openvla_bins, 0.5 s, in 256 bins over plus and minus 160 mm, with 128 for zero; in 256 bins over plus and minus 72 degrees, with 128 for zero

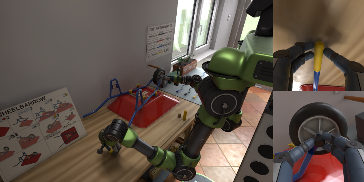R 205 -102 1339, -73 -15 67, 68 -1 74, 12, tips 0 -15 145, 12 14 147, -12 13 146. L -127 305 907, 7 73 69, -87 -29 40, 17, tips 0 18 145, 12 -16 146, -12 -16 147. Base. Camera 730, 1 -88 -48

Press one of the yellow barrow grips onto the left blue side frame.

128 128 128 128 128 128 1 128 128 128 128 128 128 128 128 128 130 126 131 128 128 128 31 128 128 128 128 128 128 128 129 128 128 128 128
